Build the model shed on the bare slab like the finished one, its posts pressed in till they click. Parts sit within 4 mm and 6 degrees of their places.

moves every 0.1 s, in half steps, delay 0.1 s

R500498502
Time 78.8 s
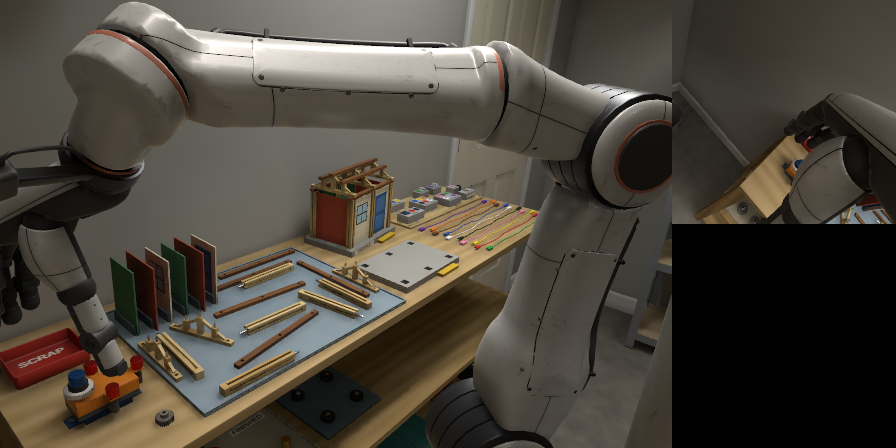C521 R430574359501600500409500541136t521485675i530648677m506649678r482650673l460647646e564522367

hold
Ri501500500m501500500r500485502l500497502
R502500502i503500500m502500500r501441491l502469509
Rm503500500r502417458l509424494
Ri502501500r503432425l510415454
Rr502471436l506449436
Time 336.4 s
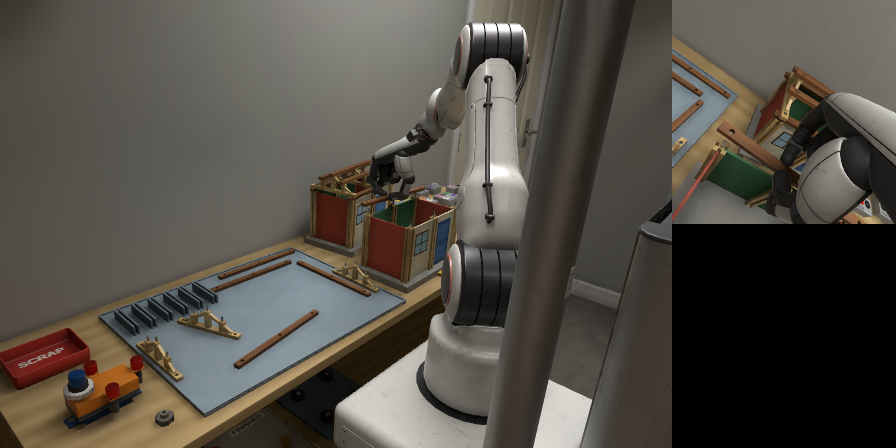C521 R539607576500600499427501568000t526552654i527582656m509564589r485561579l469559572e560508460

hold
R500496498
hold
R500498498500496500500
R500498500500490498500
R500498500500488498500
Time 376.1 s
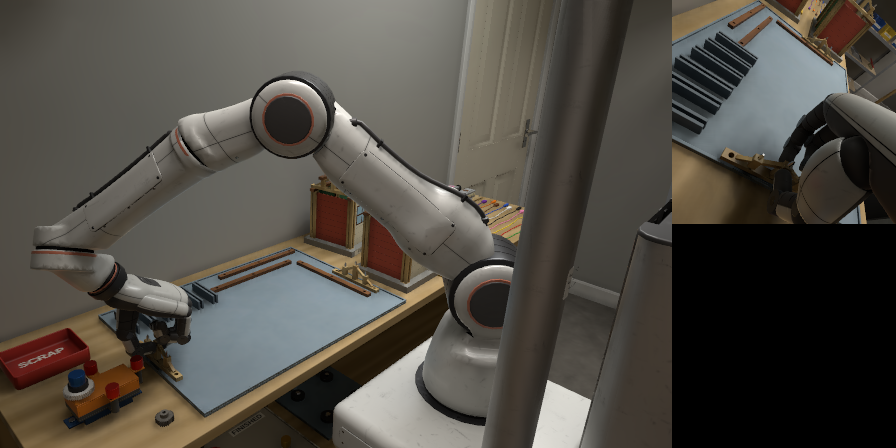C521 R421646452500600500574500567000t525553653i528579656m509562598r486557588l470557579e488526417

Rm500500496r500501496l500501497
Rm500500496r500501496l500501497
Rm500500496r499501496l500501497
R502496502m500500496r499501496l500501497
R502490502
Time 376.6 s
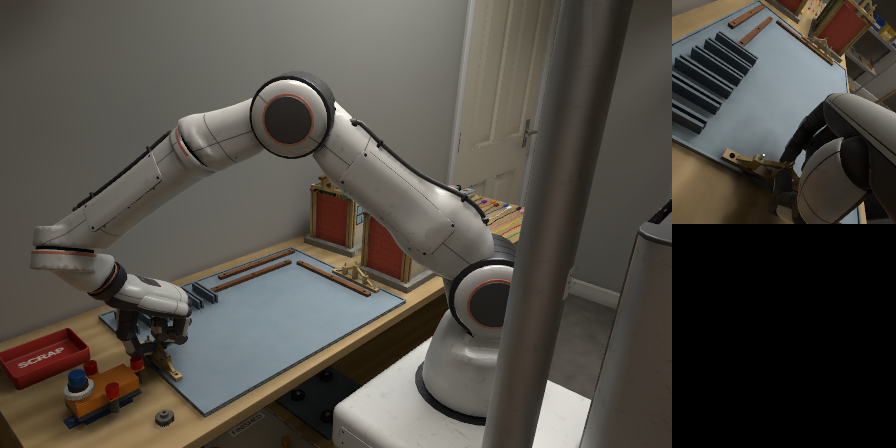C521 R421646452500600500574500567000t524553654i526579656m509562591r486558581l469559573e488526417

R502480500m500502498r500502498l500501499
R504468501
R511448508
R521432517m500501499r499502499
R537418530
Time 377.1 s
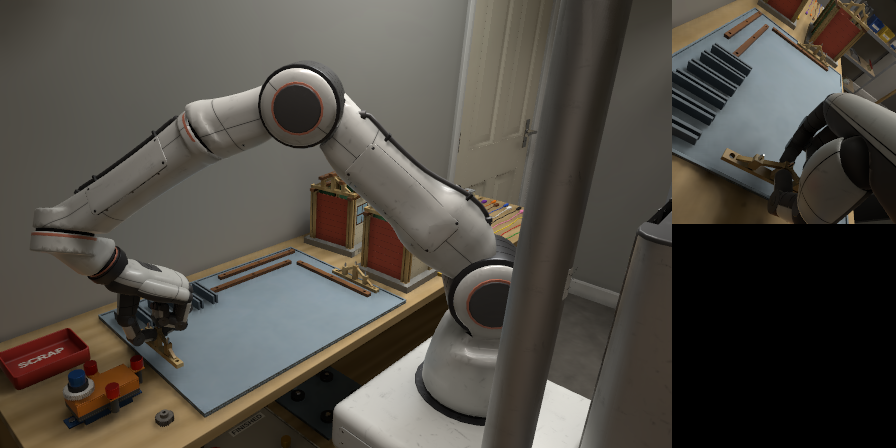C521 R424633454499600500574501567000t524553654i526579656m509564589r486561580l469559572e493520417

R554414544500500498500
R568410560
R576418569
R583424576502500498500
R590428579
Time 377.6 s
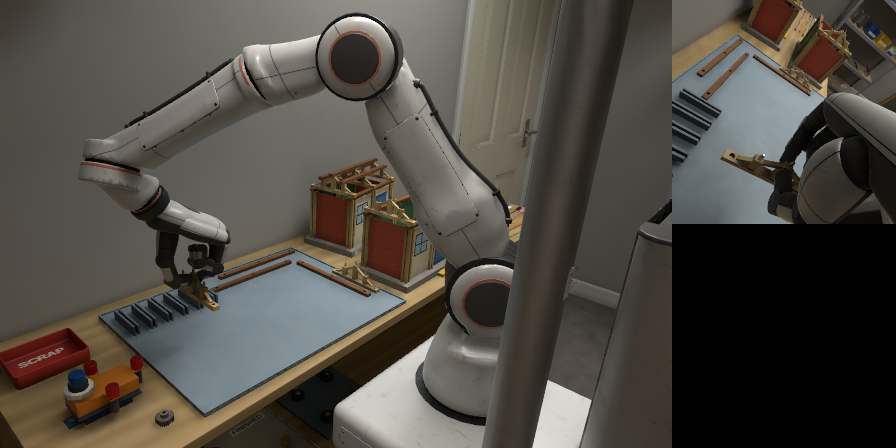C521 R444610471499600500574501568000t524553654i526579656m509564589r485561579l469559572e513505421

R592434580
R594438582503500495500
R595442584
R595446584
R597450588503500495500
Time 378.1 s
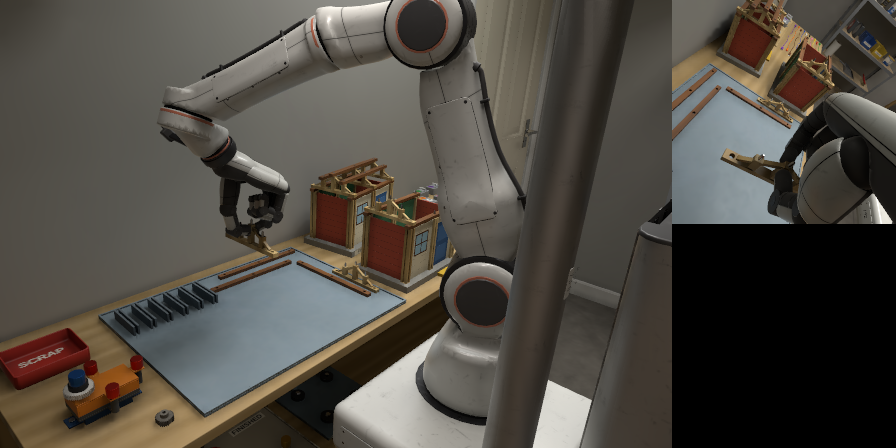C521 R466596491500600500574500568000t524553654i526579656m509564589r485561579l469559572e533497421

R597452588
R599456587
R599458587
R600462589505500495500
R598466590
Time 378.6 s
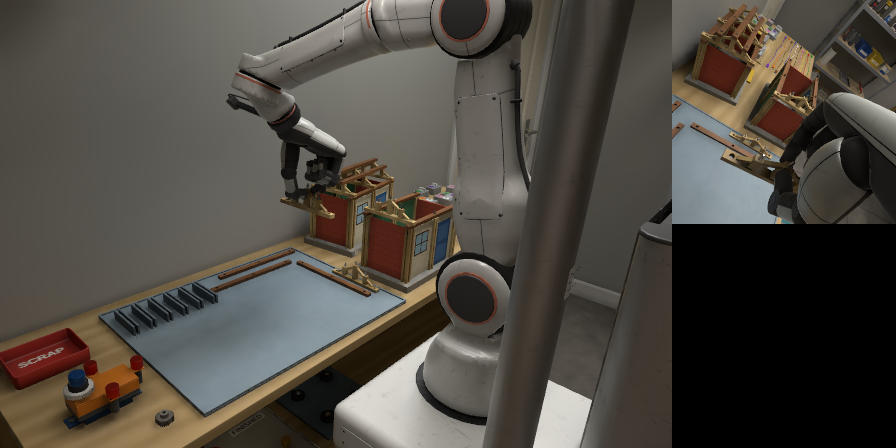C521 R493584514501600501573498568000t524553654i526579656m509564589r485561579l469559572e546494420

R600468589
R600472591
R600478589504500497500
R604482593
R604486593506500497500
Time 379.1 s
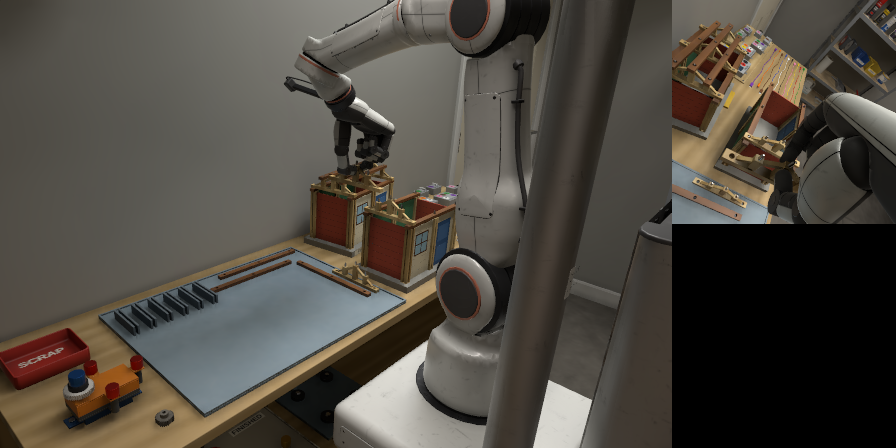C521 R521578538502600501573498569000t524553654i526579656m509564589r485561579l469559572e549494422

R602494593
R600506593
R600518591
R592536582504500497500
R578552570
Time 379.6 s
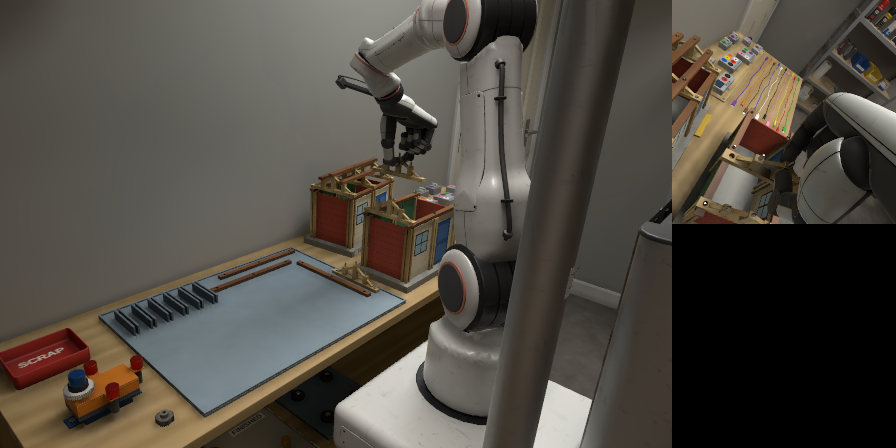C521 R547581561503600502572497569000t524553654i526579656m509564589r485561579l469559572e550496435

R555564550506500497500
R533566529
R516554514
R507538505
R502522500
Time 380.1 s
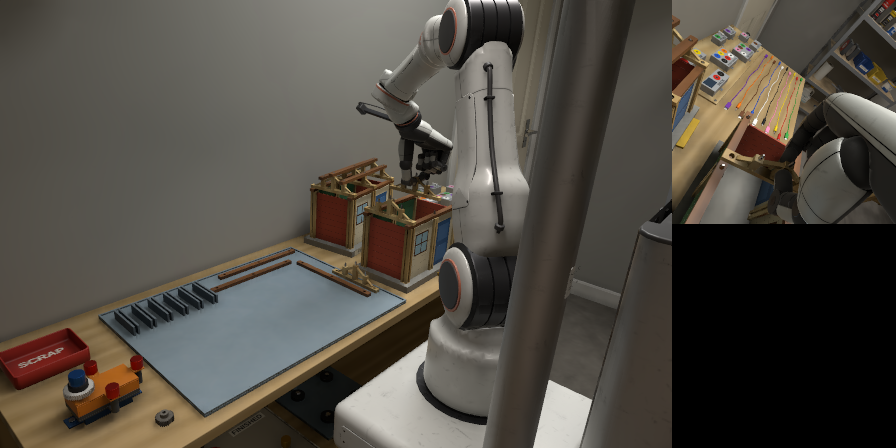C521 R556596569504600503572495569000t524553654i526579656m509564589r485561579l469559572e550499444

R500510498
hold
R500500498
hold
hold
Rt503513494
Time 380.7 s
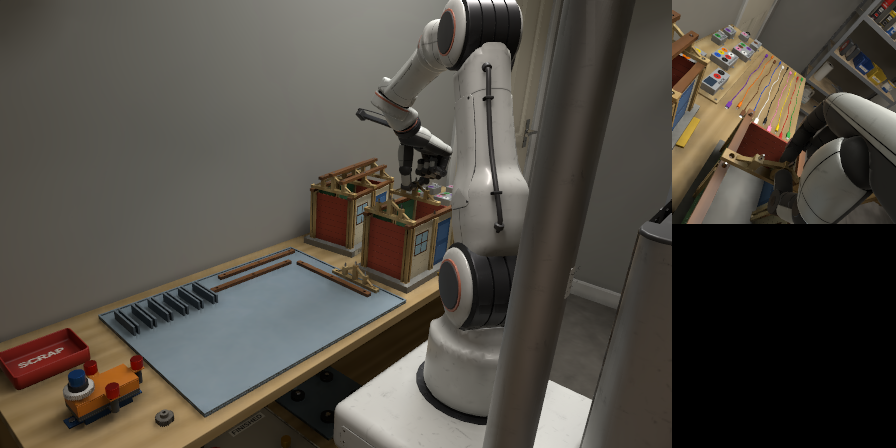C521 R556598569504600504572494569000t524553654i526579656m509564589r485561579l469559572e550500444

hold
R499498496
hold
hold
hold
R499502496
